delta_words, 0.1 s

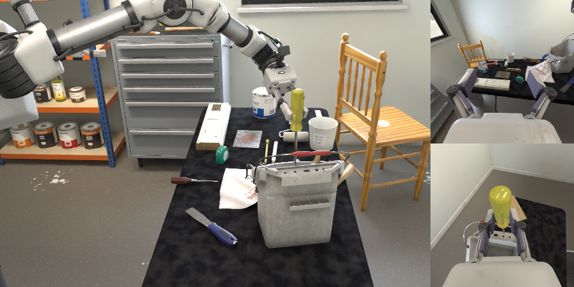R 176 449 1001, 25 45 -86, -96 2 -28, 28. L -417 434 1616, 99 7 10, 9 16 -98, 96. Camera 890, -2 47 88, 100 4 0

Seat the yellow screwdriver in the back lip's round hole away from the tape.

R right 2 down 13 away 5 tipleft 1 close 28 L right 0
